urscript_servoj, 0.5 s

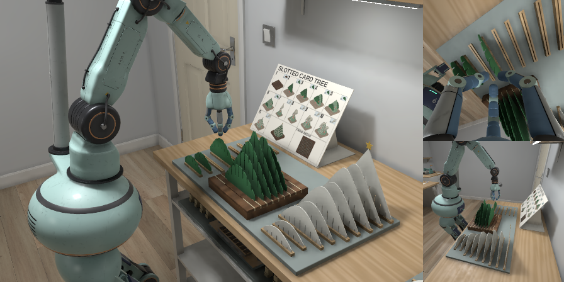R joints -6 17 114 -2 40 67, 418 46 143, 0 -1 -100, 51 -86 1, 19, tips 0 -18 147, 15 9 147, -15 9 147. Torso joints 268. Base. Camera -307 -1213 797, 43 79 -43, 86 -50 -5
servoj([-0.1092, 0.3026, 1.9952, -0.0345, 0.7017, 1.1690])
rq_move(220)
set_thumb([0.000, -0.018, 0.147])
set_index([0.015, 0.009, 0.147])
set_middle([-0.015, 0.009, 0.147])
set_torso([0.268])
set_base([0.000, 0.000, 0.0000])

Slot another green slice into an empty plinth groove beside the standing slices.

servoj([-0.1082, 0.3303, 2.0008, -0.0247, 0.6662, 1.1701])
rq_move(221)
set_thumb([0.000, -0.017, 0.147])
set_middle([-0.016, 0.009, 0.147])
